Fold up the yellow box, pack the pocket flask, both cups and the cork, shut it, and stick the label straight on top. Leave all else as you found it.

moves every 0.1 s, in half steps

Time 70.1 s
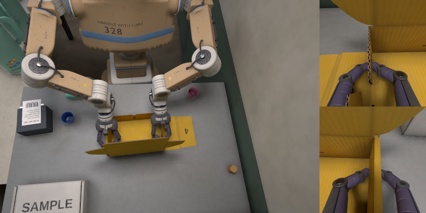C569 R466735286507573432401499489009t500488644i500513646e417651332 L527736293512563423401501485000t500504644i500491646e559652351

Rt500528483i500456468
Rt500527484i500456468
R503520506487496496500t500523486
R503524506
R501528506485496496500t500522486
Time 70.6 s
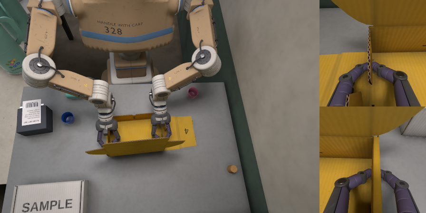C569 R466735286506573432401499490002t500493642i500512646e417651332 L527736293512563423401500485000t500504644i500491646e559652351

R501532506483496495500
R501532506483496495500
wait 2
Rt500520487i500459471
Rt500515492i500466479
Rt500510495i500472485
Rt500508497i500476488
R503534506t500506497i500479490
R503534506479494496500t500505498i500481491
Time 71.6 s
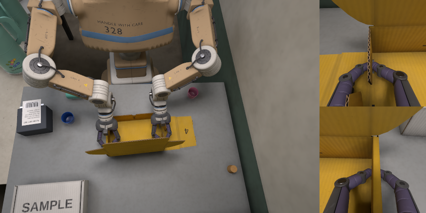C569 R466735286506573432400499490004t500492643i500512646e417652332 L527736293512563423401500485000t500504644i500491646e559652351

R500498500500500500500t500504498i500482492 L500498500500500500500
hold
R502500498i500484493
R501498506
hold
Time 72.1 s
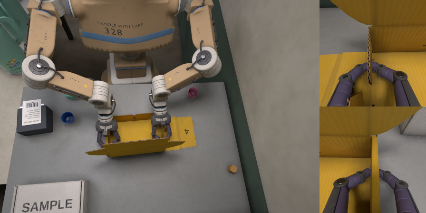C569 R466735285505575434400498491004t500490644i500510646e417651332 L527736293512564424401501485000t500504644i500491646e559652351

Ri500486494
R501504504493498497500t500505498i500487494
R501510504489498498500i500488495
R501514504487498498500t500504498
R503520504487496498500i500489496
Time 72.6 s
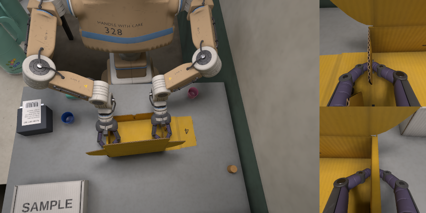C569 R466735285506573432400499490005t500489644i500511646e417652332 L527736293512564424401501485000t500504644i500491646e559652351

R501522504487496498500t500502499i500495498
R501522504486498498500t500499500i500501500
R501524504485498496500
R501526504483498497500
Rt500501500
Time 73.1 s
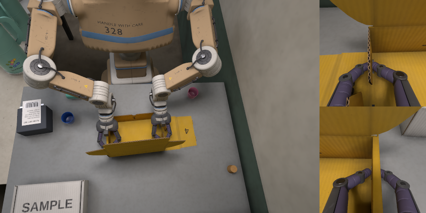C569 R467735285506573432401499490008t500489644i500514647e417652332 L527736293512564424401501485000t500504644i500491646e559652351

hold
Ri500497499
hold
Rt500497503i500499500 Lt500475484i500541470
R498514502489498498500t500500502 L502494502513502502500t500488494i500521490
R502502502498500500500t500501502i500499500 L510486500534504506500t500501500i500500501
R504496501496500501500t500504500i500499500 L512468520542510517500t500502500i500498500
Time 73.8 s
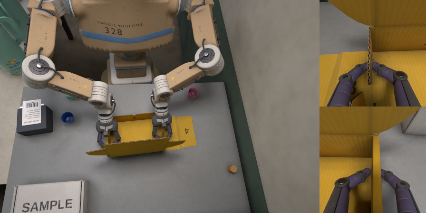C569 R467736285506576435401499490009t500489646i500514647e417652332 L528736293510573432401501486000t500505644i500491647e562648351

Rt500505500 L508448547540518530500t500504499i500496499
R501494504t500508496i500486494 L503438566537520536500t500514500i500488498
Rt500518489i500468482 L502438569537520538500t500524501i500480499
Rt500526482i500457470 L486452547533518541500t500519502i500485500
R500496502t500521487i500465478 L468472516526516542500t500510501
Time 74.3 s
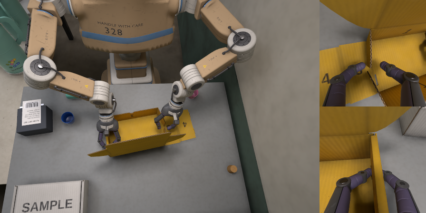C569 R467735285506573432401498489003t500492645i500512646e417652332 L527723307476589461404473498036t500527645i500474646e587637360

Rt500515492i500474486 L457484497520514543500i500498500
Rt500511494i500478489 L456486493519512541500
R498496502 L475466496521498527500
Rt500512494 L502440502522482508500t500498500i500502500
L523426504523470494500t500488500i500511500
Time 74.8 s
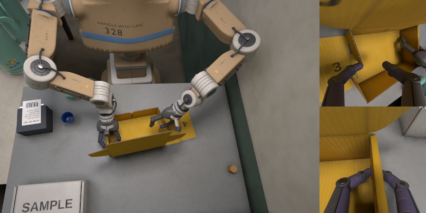C569 R467735285506573432401498489004t500492645i500512646e417652332 L520715307452585477414449491040t500529646i500472646e590638362

L539430505525468490500i500511500
L550436506524466488500t500499500i500503500
L556442505522466488500t500490496i500517494
L541460503514476489500t500499500i500502500
L519482503507488495500t500486496i500517494
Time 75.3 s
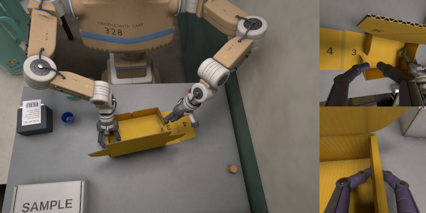C569 R467735285506573432401498489004t500492645i500512646e418652332 L532700307465592482418461459011t500515644i500488644e589626364

Lt500503502i500495503
L500498502t500496499i500507498
L500498502t500505502i500493503
Li500495502
hold
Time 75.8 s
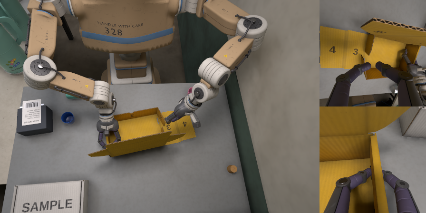C569 R467735285506573432401498489004t500492645i500512646e417652332 L533700307466593483418462457011t500515645i500487645e588626364

R494496503
L496500503
hold
L498498502
hold
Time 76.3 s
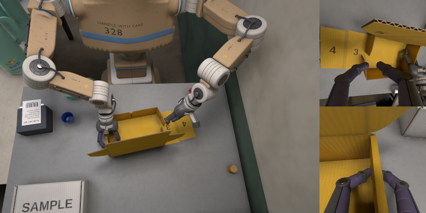C569 R467735285506573432401498489004t500492645i500512646e417651332 L533700307466593483418462457015t500516646i500484647e588626364

B500498499
B501489494
B502475487
B502465482
Rt500516492i500473486 B502466482
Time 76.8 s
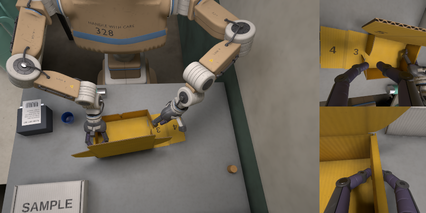C569 R450735283503573432400499494004t500492645i500512646e405651332 L517700303466593484416462461015t500516646i500484647e577626359

R501496504500500498500t500519490i500469482 L499496504500500498500 B502477488
Rt500523486i500464476
Rt500526484i500460472
Rt500528482i500457468
hold
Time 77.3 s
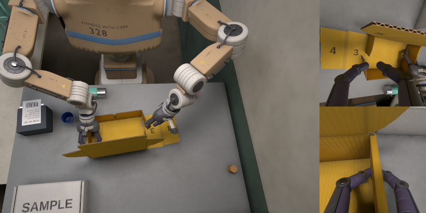C569 R446735283503573432400499495002t500492645i500511646e398652332 L513700302466593485416462462015t500516646i500484647e571626356

hold
hold
hold
hold
R492498524500512500500 Lt500513500i500488500
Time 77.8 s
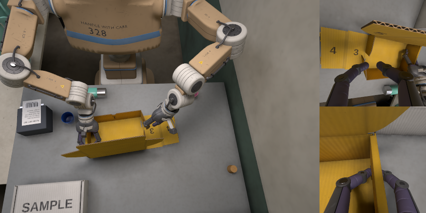C569 R445735283503573432400499495002t500492644i500511646e398652332 L512700302466593485415463462015t500516646i500484647e570626356

R485498543500522500500
R485498553500528500500e545512502 Lt500510500
R487498553500528500500e560498506 L499500506500504502500
R487498555500528500500e568484508 L497520519499520508500
R488498551500528500500t500522487i500466478e577468513 L494544534499538516500
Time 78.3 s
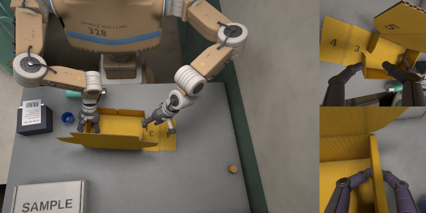C569 R441735297487574434402500520002t500492644i500511646e410652333 L512703304461591488414459470039t500528646i500472647e572627356

R491496532498520502500t500508497i500487495e559476512 L494556534498552525500
R494494513500506502500t500499500i500501500e521486506 L497558527497556529500
R493490505508488499500t500497500i500503500e479466496 L497564517495552529500
R489486506513476496500e450450490 L498566511494542525500
R491488508511482496500 L499542506495524517500
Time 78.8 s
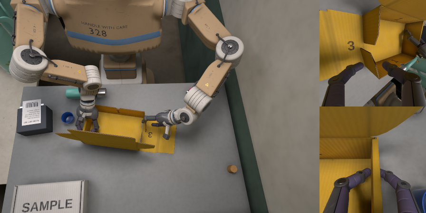C569 R439734300490577437401500515009t500489645i500515646e412643334 L511720310440580508421439509040t500528646i500472647e575641355

L499514504
L501500504500502500500
hold
L498496500
hold
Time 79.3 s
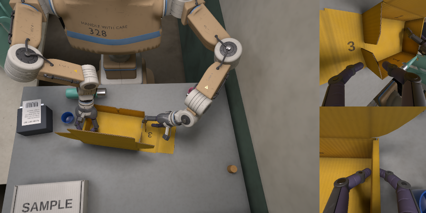C569 R440733300491578438401500514010t500489645i500515646e410641334 L511720310439579508422438511040t500529646i500472647e575643355

Rt500502501i500496500
hold
Rt500503501i500499500
Rt500509495i500484493
Rt500521487i500468481
Rt500528480i500457469
